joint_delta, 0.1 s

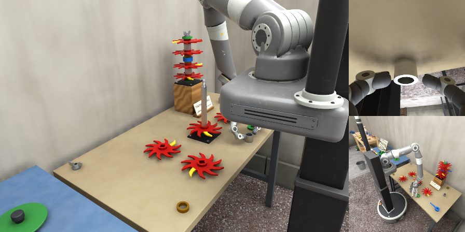R joints 33 66 -19 109 -2 41 51, 217 -308 27, -47 18 -86, -43 -90 5, 50, tips 0 -38 159, 30 124 157, 0 35 161, -30 124 157. Torso joints 882. Base. Camera -100 721 601, 53 -75 -41, -83 -56 -6

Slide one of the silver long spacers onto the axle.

R502503501501503493501501t500500500i500500500m500500500r500500500
